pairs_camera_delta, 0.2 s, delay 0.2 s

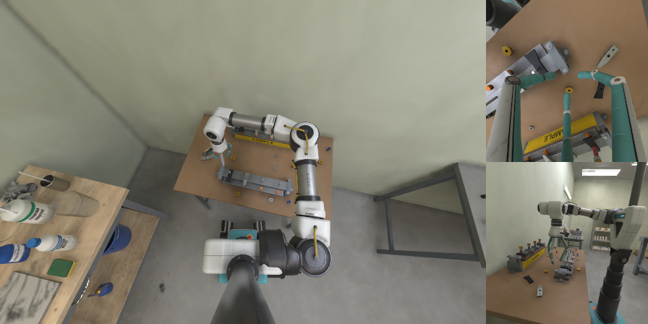R -116 -16 1006, 1 42 91, -24 -88 41, 52, tips 0 -33 200, 28 16 199, -28 16 200. Base. Camera 1029, 0 -41 -91

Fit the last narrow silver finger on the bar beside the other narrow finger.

position x=-89 y=-31 z=+61 rotation rx=+0.3 ry=+1.3 rz=+2.9 grip=-1 thumb thumb_x=+0 thumb_y=+0 thumb_z=+0 index index_x=+0 index_y=+0 index_z=+0 middle middle_x=+0 middle_y=-1 middle_z=-1 | base forward=+0 left=+0 turn_left=+0.0
